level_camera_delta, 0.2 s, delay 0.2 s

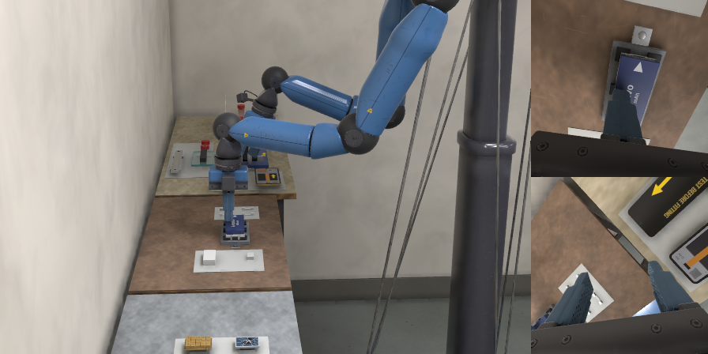R -60 621 2212, -37 93 2, 50 18 85, 73. L -97 697 1911, -1 100 -1, 100 1 4, 0. Base. Camera 751, 0 30 95, 100 1 0

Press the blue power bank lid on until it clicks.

R501500500 L516508500501500498500 B500500500
